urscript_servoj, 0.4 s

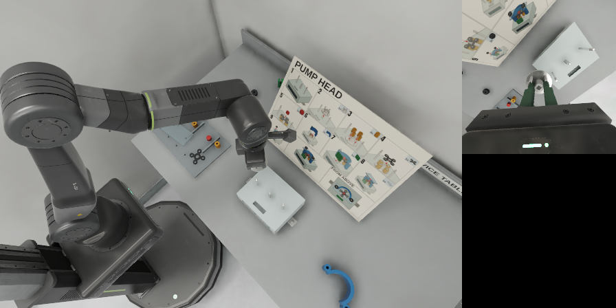R joints 19 36 81 0 64 21, 522 -231 166, 0 1 -100, -65 -76 0, 18. Torso joints 487. Camera 347 -483 941, 16 37 -91, 72 -68 -15
servoj([0.3386, 0.6258, 1.4055, 0.0049, 1.1118, 0.3609])
rq_move(214)
set_torso([0.487])

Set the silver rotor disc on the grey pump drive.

servoj([0.4820, 0.6488, 1.3686, -0.0025, 1.1263, 0.2781])
rq_move(254)
